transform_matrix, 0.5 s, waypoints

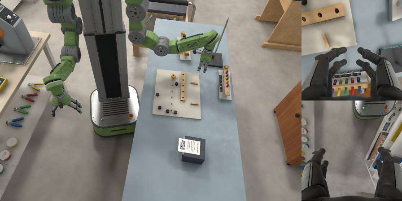R 423 -263 62, 0 0 -100, 0 100 0, 126, tips 18 -74 147, 18 74 147, -18 74 147, -18 -74 147. L 231 616 86, -1 1 -100, -87 49 1, 25, tips 18 21 146, 18 -20 146, -18 -20 146, -18 20 146. Base. Camera 1169 34 1143, -56 15 -82, 18 98 5
right matrix: -1.000 0.001 -0.001 0.423 0.001 1.000 -0.001 -0.263 0.001 -0.001 -1.000 0.062; gripper: 0.126; thumb: 0.018 -0.074 0.147; index: 0.018 0.074 0.147; middle: -0.018 0.074 0.147; ring: -0.018 -0.074 0.147
left matrix: -0.489 -0.872 -0.005 0.231 -0.872 0.489 0.013 0.616 -0.008 0.011 -1.000 0.086; gripper: 0.025; thumb: 0.018 0.021 0.146; index: 0.018 -0.020 0.146; middle: -0.018 -0.020 0.146; ring: -0.018 0.020 0.146
base: 0.000 0.000 0.000

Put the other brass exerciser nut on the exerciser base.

right matrix: -1.000 0.001 -0.001 0.423 0.001 1.000 0.000 -0.263 0.001 0.000 -1.000 0.062
left matrix: -0.287 -0.958 -0.003 0.235 -0.958 0.287 0.006 0.582 -0.004 0.005 -1.000 0.080; gripper: 0.026; index: 0.018 -0.021 0.146; middle: -0.018 -0.021 0.146; ring: -0.018 0.021 0.146
